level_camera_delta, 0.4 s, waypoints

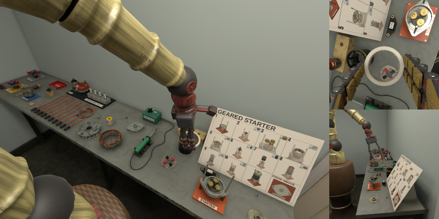R 113 452 434, 23 95 19, -21 24 -95, 70. Base. Camera 710, 1 60 80, 100 -2 0

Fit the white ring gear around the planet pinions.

R592487415471533495490 B500500500
